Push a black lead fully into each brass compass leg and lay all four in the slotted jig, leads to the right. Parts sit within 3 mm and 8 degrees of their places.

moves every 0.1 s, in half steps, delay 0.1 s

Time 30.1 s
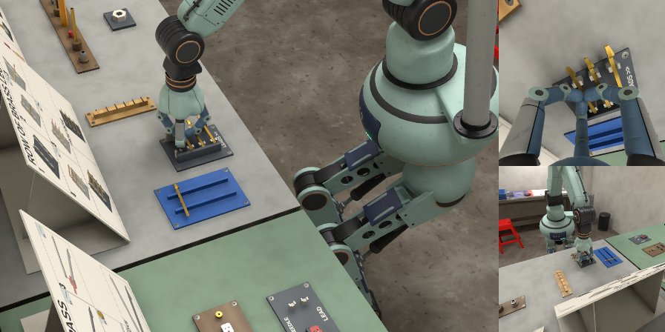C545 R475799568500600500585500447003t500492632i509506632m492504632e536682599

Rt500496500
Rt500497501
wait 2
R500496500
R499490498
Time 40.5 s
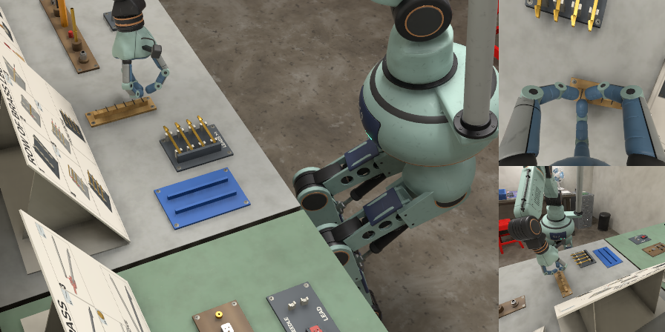C545 R452794598515594468401512488011t500486633i512507632m488507633e520696619

R494514512500526490500
R497514505
R498510501
R500504500500500500500
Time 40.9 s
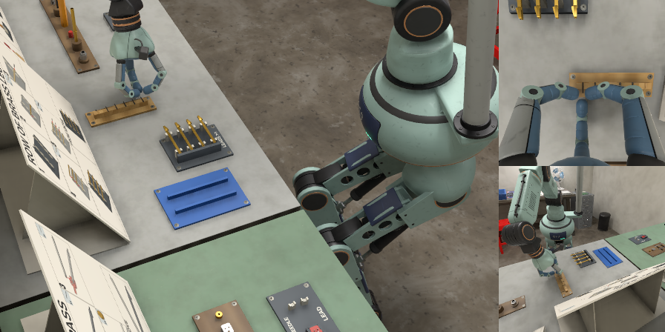C545 R450797601516593466402519505011t500486633i512507632m488507633e518699622

hold
R500500500
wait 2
R500504500
R498506501
R497510500
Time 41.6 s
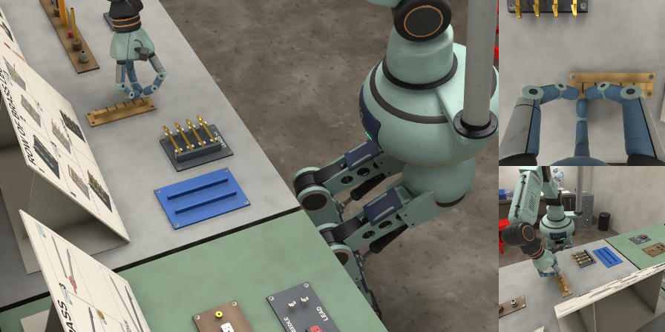C545 R450797601516593466402519505011t500486633i512507632m488507633e517700622

R497512500
R500508500
R500504500
R500502500
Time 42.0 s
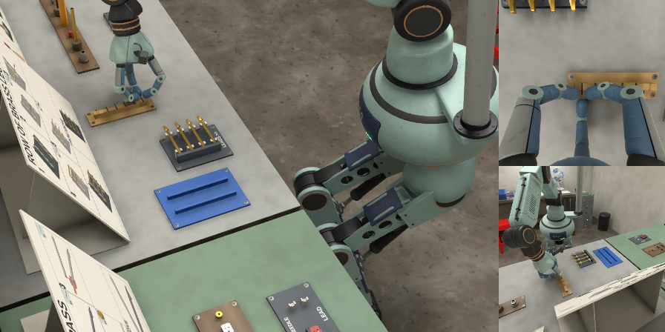C545 R450799601516593466402519505011t500486633i512507632m488507633e517701622

Rt500505500i496498500m504497500
hold
Rm505497499
Rt500504500i496498500m505497499
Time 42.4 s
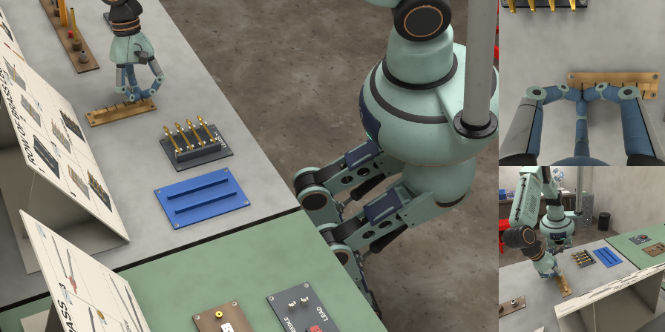C545 R450800601516593466402519505004t500491632i509505632m491505633e517701622

Rt500504500i496498500m505498500
Rt500504500i496498500
Rt500501499i498499499m502498498
Rt500504497i495497496m506496495
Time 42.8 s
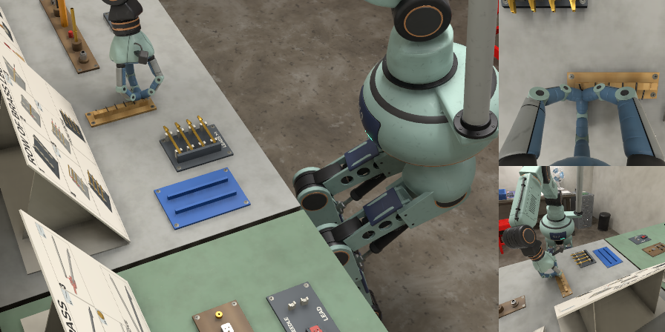C545 R450799601516593466402519505000t500493633i507504633m494504634e517701622

Rt500505497i494497496
hold
hold
R500500500
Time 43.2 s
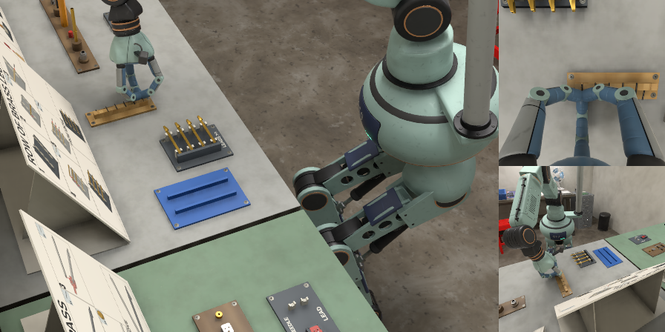C545 R450800601516593466402519505000t500494633i506503632m494504633e517701622

R500496500
R500490500
R502484496503500500500
R507480489508500504500
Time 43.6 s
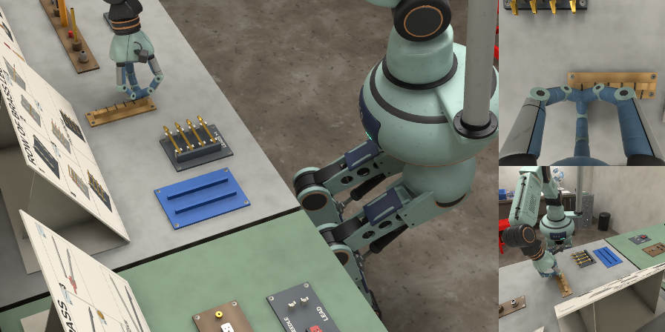C545 R450798601516593466402519505000t500494633i506503633m494504633e517700622

R513480481513500507500
R522486467520500509500
R527492457526500513500
R532498454529500513500
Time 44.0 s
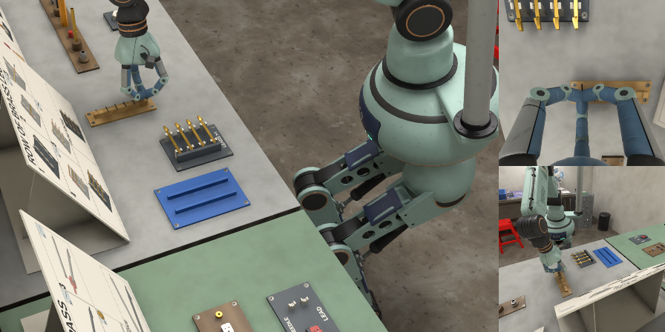C545 R454795596511597478401513507000t500494633i506503633m494504633e522694617

R532504454529500513500
R526508456523500512500
R521512462518498509500
R517514473509500505500
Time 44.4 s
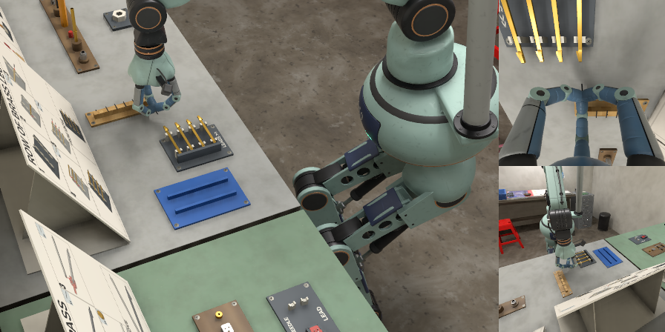C545 R460796586501600497400502508000t500494633i506503633m494504633e529687608

R510512481504500502500
R507508489
R503504495
R500502497
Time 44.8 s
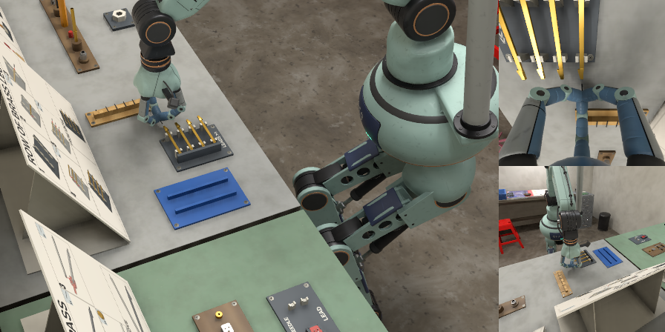C545 R462799583500600500400500508000t500494633i506503633m494504633e530687605

hold
hold
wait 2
R502500499500504500500
R503500497500506500500
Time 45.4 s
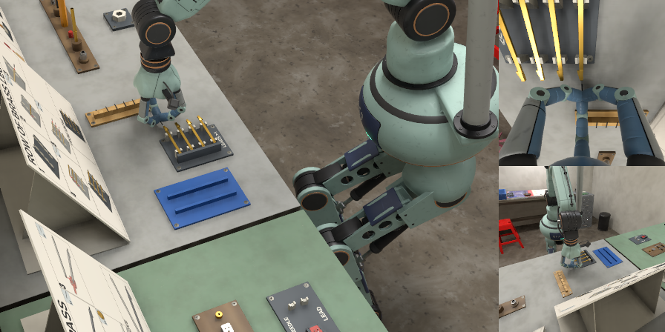C545 R462799583500600500400500508000t500494633i506503633m494504633e530687605

R505500496500508500500
R503500495500508500500
R503500495
R502500496
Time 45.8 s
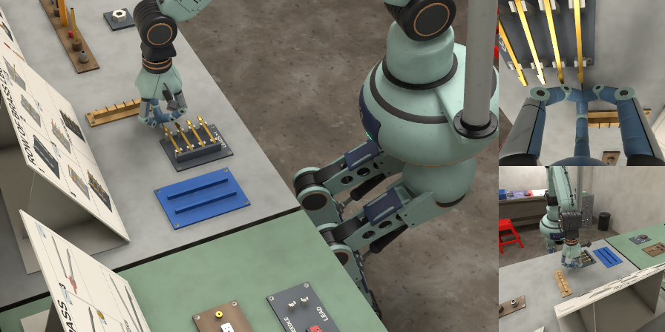C545 R462799582500600500401500514000t500494633i506503633m494504633e530686604

R502500496
R502500496
hold
hold
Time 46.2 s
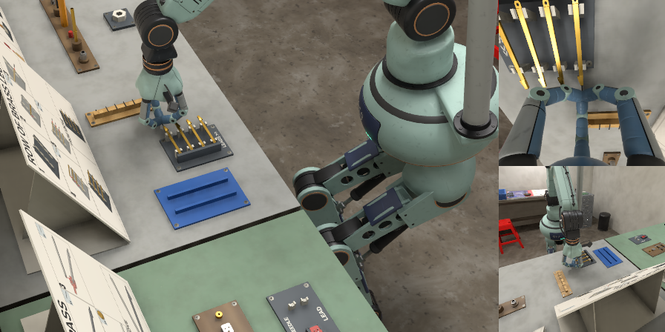C545 R463799581500600500401500514000t500494633i506503633m494504633e530686604

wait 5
R502500499
R502500496
R503500495
R503500495
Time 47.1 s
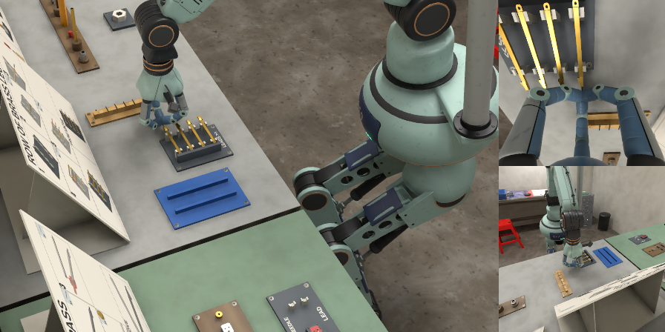C545 R463799580500600500401500514000t500494633i506503633m494504633e530686604

hold
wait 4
R500500497
R502500496
R503500495
